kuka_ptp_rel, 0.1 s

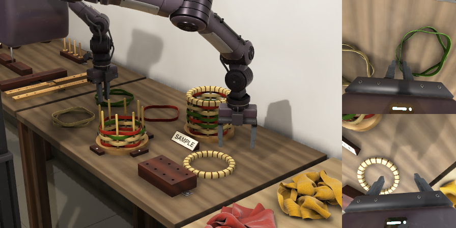R joints 74 38 -114 58 -54 6 70, 540 -339 70, 0 0 -100, 71 -71 0, 84. L joints 74 42 -123 74 -45 -1 38, 471 311 37, 0 0 -100, 100 4 0, 19. Torso joints 898. Base. Camera -565 -1444 821, 56 73 -39, 79 -61 -1

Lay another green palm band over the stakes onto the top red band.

L: PTP_REL {A1 -0.68, A2 -0.52, A3 0.01, A4 -0.96, A5 0.47, A6 0.17, A7 -0.18}
